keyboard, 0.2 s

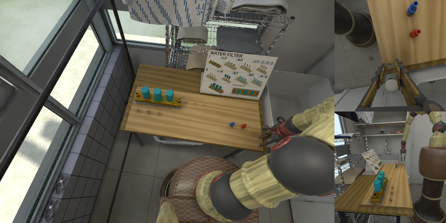R 598 975 275, -1 100 0, 32 0 95, 27. Base. Camera 1071, 0 90 44, 100 0 0

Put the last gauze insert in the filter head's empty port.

> d14 f19 s9
